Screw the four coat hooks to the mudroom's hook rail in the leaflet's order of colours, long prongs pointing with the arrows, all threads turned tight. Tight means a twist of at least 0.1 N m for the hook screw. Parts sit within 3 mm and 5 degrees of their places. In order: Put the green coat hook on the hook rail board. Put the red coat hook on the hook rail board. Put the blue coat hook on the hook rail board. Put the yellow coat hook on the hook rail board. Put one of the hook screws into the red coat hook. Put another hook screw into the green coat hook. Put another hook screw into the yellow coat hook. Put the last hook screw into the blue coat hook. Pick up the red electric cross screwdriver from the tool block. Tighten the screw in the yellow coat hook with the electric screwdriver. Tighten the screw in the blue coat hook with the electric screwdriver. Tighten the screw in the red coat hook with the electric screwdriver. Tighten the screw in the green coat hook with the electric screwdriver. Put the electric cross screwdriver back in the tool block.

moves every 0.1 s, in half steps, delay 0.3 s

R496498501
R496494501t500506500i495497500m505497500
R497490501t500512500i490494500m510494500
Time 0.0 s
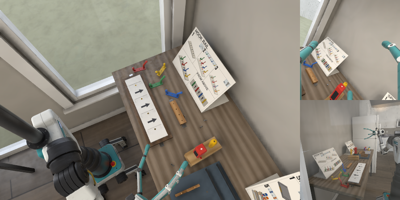C564 R507683280555507583584498445175t500404700i583548700m417548700e453764210

Rt500512500i490494500m510494500
Rt500511500i491495500m509495500
Rt500511500i490495500m510495500
R495496502t500511500i491495500m509495500
Rt500511500i491495500m509495500
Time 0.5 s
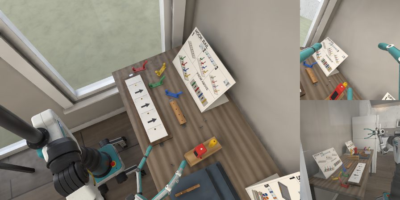C564 R507682280555507583584498445154t500417700i572541700m428541700e454764209

Rt500511500i491494500m509494500
Rt500511500i491494500m509494500
Rt500511500i490494500m510494500
R499498504501500503500t500511500i490495500m510495500
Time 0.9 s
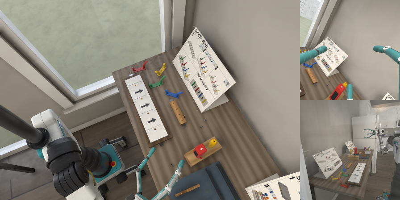C564 R507682280555507583584498445129t500430700i562536700m438536700e454763209

R503500510502498505500t500511500i490495500m510495500e505506510
R507502517506496508500t500512500i490494500m510494500e511508517
R510504525507494511500t500512500i490494500m510494500e516510521
R513506534509492516500t500512500i490494500m510494500e521508525
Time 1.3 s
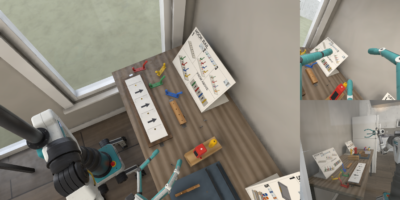C564 R507682281555507583584498445099t500445700i549528700m451528700e454763209

R514506543512490521500t500512500i489494500m511494500e527506531
R517508553512488526500t500513500i489494500m511494500e531506537
R518508564511488529500t500511500i489494500m511494500e536504541
R518508574512486532500t500506500i495497500m505497500e541502546
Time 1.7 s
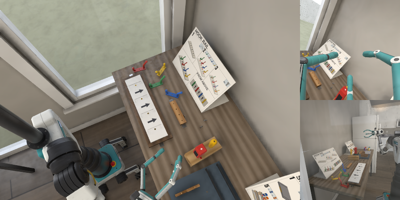C564 R509683285551507586585506448069t500461700i536521700m464521700e457764212

R516508585511484534500t500503500i495497500m505497500e546500550
R515510595510482538500t500505499i495497499m505497499e550498556
R509510605507482539500t500512497i486492496m514492496e553492559
R503508616504482542500t500499500i499499500m501499500e555488565
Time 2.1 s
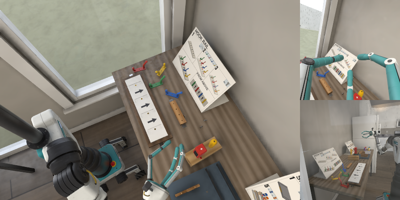C564 R512685295543509590586525456040t500475700i524514700m476514700e463764219

R498508625502482543500e557482567
R491508633497482544500e558476570
R482508638493482542500e557470572
R472510643490484541500e557464573
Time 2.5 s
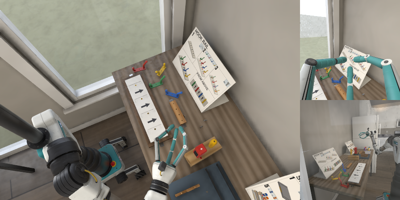C564 R514688314530514594582547467020t500483698i514508698m486508698e473762229

R465514645486486540500
R457518644480490538500
R452522640476492536500e550444569
R447526636473496533500e547438566
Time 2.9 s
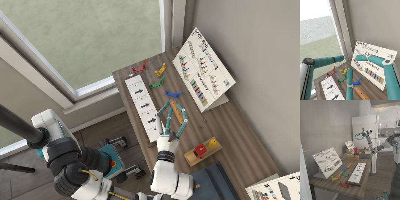C564 R511690338514523596570567474033t500477700i520511700m480511700e484756242

R446534627470500530500e542434560
R445540618468504525500e538428560
R448546609467508522500e533426556
R452550598466512518500e530424553
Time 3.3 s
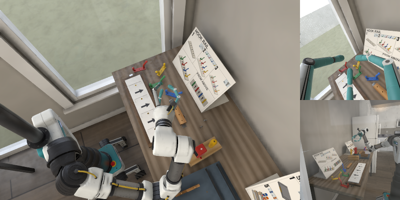C564 R502695363502538593555577467033t500477700i520511700m480511700e494746255

R459554585466516513500e525422547
R468556571467520509500e521422543
R476556560468522506500e516422538
R487558548470524502500e511424534
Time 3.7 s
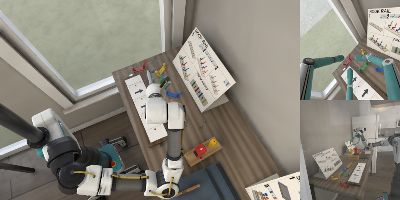C564 R493705383498556583542576450033t500477700i520511700m480511700e501732267

R497556539473526499500e507428532
R504552529476526496500e504432525
R510546520479526494500e502436524
R516540514481526493500e500440517
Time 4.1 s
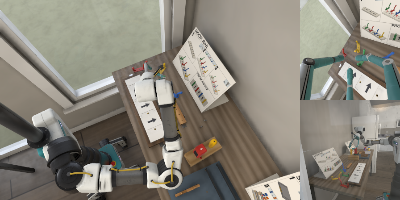C564 R490717394505572569531565430033t500477700i520511700m480511700e504718275

R518536509483524494500e498446516
R519528505486522493500e498452512
R521524501487518493500e498462512
R517518500490516492500e498468506
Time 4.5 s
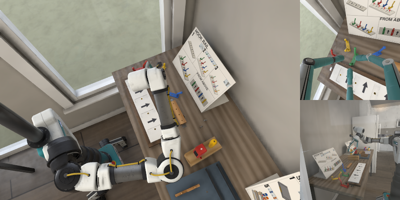C564 R493727397519581555518553417033t500477700i520511700m480511700e505703281

R515514499494514494500e498478506
R509506499496510494500e498480499
R504502499
hold
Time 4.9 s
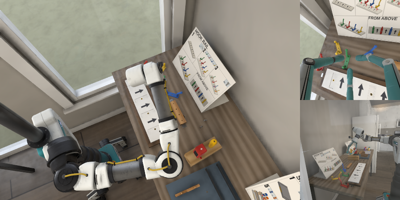C564 R497732397527584547511546412033t500477700i520511700m480511700e504698283

hold
hold
hold
hold
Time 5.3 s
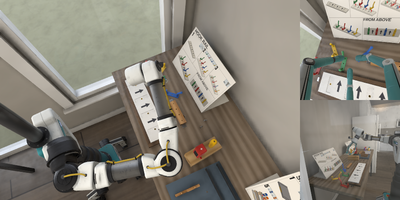C564 R499733397532584545509544411033t500477700i520511700m480511700e504695283

R496496501
R493496502
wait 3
R497508509492484493500
R497520520484466486500
R497534533476446479500
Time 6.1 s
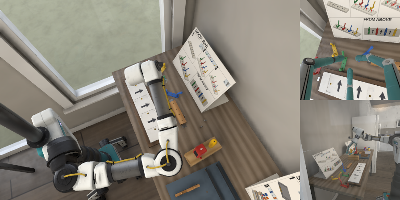C564 R499733397531584545509544411033t500477700i520511700m480511700e504695283

R498542540472434473500
R498546542470426470500
R497548544468424470500
R497548544470422472500
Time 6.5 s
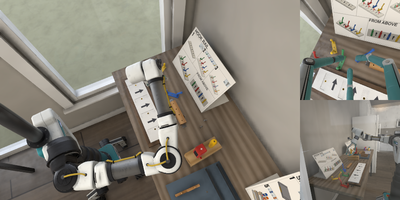C564 R498737400529586543532533411033t500477700i520511700m480511700e503695288

R497546544472422473500
R498546542472420473500
R498546542473420473500
R497548544473420475500
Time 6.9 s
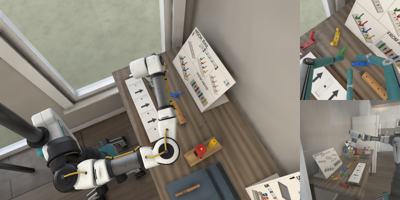C564 R498745407526588539569511429033t500477700i520511700m480511700e502696294

R497548544475420476500
R497550544475418476500
R498554542478422477500
R497556531483438483500
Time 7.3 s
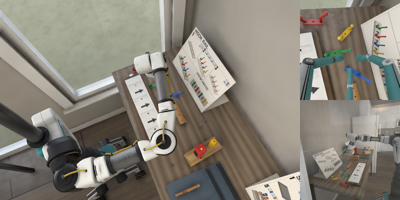C564 R498754414522591535595489470033t500477700i520511700m480511700e500697302

R496552522489458490500
R497534509
R497514503499492497500
R497502501501498498500
